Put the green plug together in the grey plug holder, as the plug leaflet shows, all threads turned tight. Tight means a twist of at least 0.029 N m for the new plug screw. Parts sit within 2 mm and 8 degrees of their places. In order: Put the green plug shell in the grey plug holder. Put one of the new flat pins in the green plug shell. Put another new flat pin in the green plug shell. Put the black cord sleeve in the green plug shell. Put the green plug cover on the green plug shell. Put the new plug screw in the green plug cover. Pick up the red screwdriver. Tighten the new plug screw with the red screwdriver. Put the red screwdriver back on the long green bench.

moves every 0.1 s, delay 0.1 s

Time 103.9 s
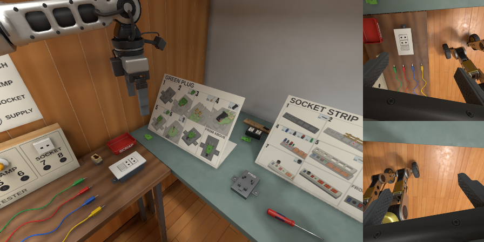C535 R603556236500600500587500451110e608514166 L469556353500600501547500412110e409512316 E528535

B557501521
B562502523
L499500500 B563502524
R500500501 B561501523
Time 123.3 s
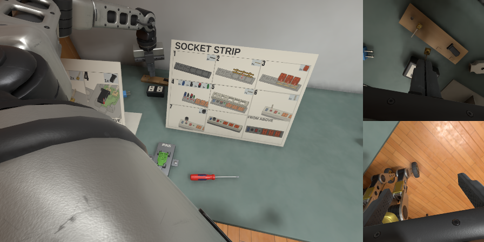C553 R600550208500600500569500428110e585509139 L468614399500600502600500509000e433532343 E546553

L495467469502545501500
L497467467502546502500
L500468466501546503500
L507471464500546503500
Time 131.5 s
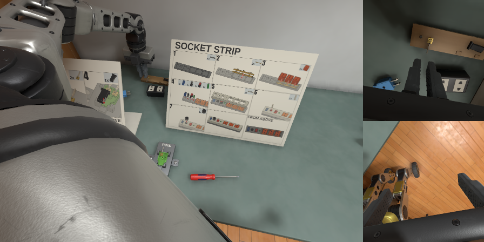C553 R600550208500600500569500428110e585509139 L458620405501600500596500473011e434535343 E546553

L505515505500500501500
L503515504
L502513502
L500510501
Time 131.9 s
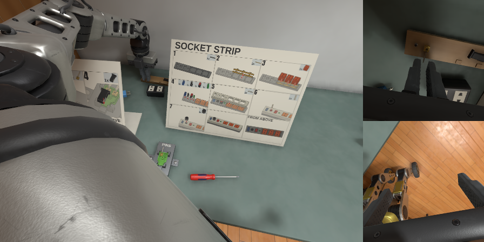C553 R600550208500600500569500428110e585509139 L459627406500600500596500473011e440539345 E546553

L500506500
hold
L500500500
hold
L500500500500500500489
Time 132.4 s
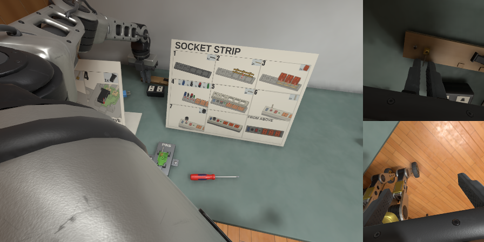C553 R600550208500600500569500428110e585509139 L459629406500600500596500473011e441541345 E546553

L500500500
hold
hold
L500499500
L499492499
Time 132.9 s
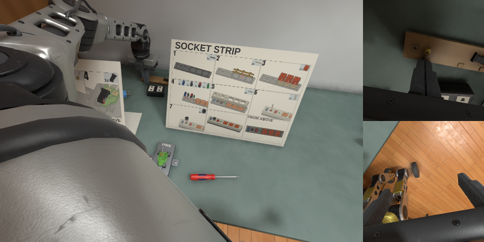C553 R600550208500600500569500428110e585509139 L459629406500600500596500473000e441541345 E546553

L498484498
L496479495
L495481493
L496488495
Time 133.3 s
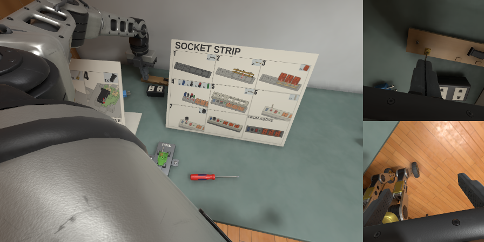C553 R600550208500600500569500428110e585509139 L459623405500600500596500473000e437537344 E546553

hold
L500500500
hold
hold
hold
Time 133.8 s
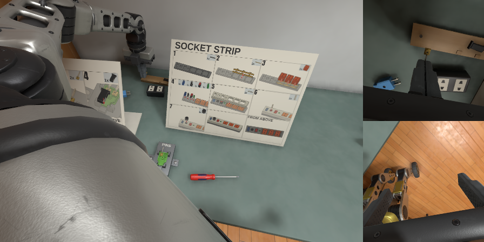C553 R600550208500600500569500428110e585509139 L457620404500600500596500473000e433535343 E546553

L502491494500510500500
L504480486501521500500
L506470478501531499500
L510465471501538499500
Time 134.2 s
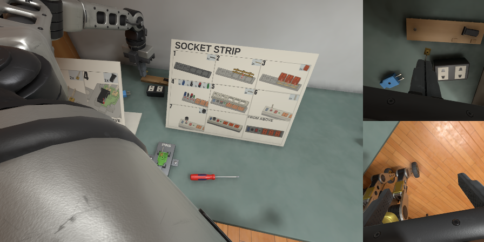C553 R600550208500600500569500428110e585509139 L459615400500600501589501454000e429533341 E546553

L514463467502540500500
L517464465502539501500
L520467463502536501500
L523471461502533501500
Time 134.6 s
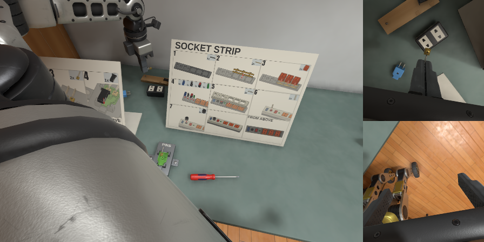C553 R600550208500600500569500428110e585509139 L465599386501600505550503413000e416529334 E546553

L524477459501533501500
L524483457501536502500
L523493454502539503500
L521502452502542503500
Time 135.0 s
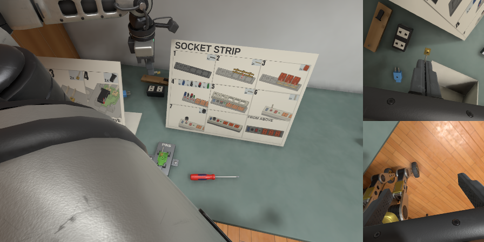C553 R600550208500600500569500428110e585509139 L475590368502600508500508400000e411529329 E546553

L517512452502544503500
L514519453503545504500
L512525455503546504500
L511528458503546504500
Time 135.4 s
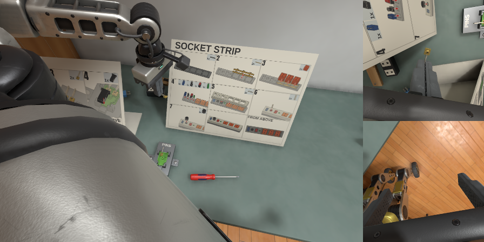C553 R600550208500600500569500428110e585509139 L481596348502599512439511422000e410529329 E546553

L509531459503545505500
L508533460503544505500
L507533461503543506500e522508518
L506530464503540506500e527508519
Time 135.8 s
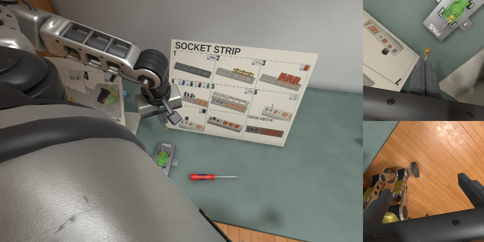C553 R600550208500600500569500428110e585509139 L485610330503599515403507478000e415531332 E546553

L505523472502531504500
L503517479501521503500
L501509489501511502500
L500503496
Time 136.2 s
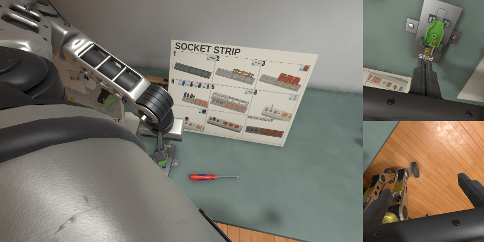C553 R600551208500600500569500428110e585509139 L487619319504599517402501519000e425535339 E546553

hold
hold
L500509500499500500500
L500518500
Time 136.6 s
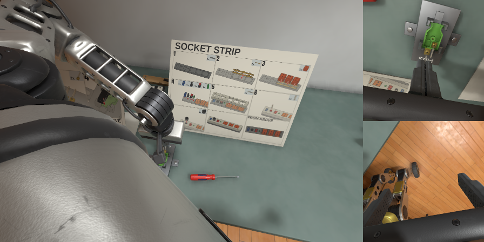C553 R600550208500600500569500428110e585509139 L487620319504598517402500520000e426536339 E546553

L500518500
L500513499
L500507500500501500500
hold
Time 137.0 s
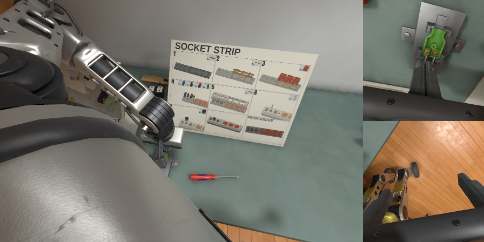C553 R600550208500600500569500428110e585509139 L487626318504599516402500521000e429538340 E546553

hold
L499501502
L498502502
hold
L499502502
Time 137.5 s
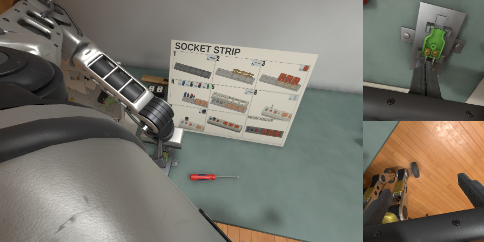C553 R600551208500600500569500428110e585509139 L487626319504599516402501521000e428538340 E546553

hold
L501502502
hold
L502502501
hold
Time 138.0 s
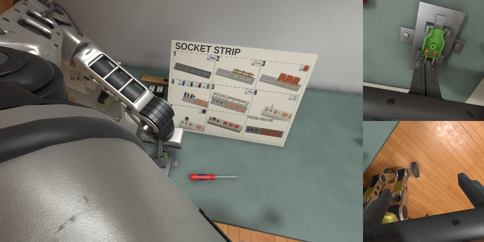C553 R600551208500600500569500428110e585509139 L487627319504599516402500521000e429538341 E546553

L501503501
L500504501
hold
hold
L500502501
L500501501
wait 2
L501501501
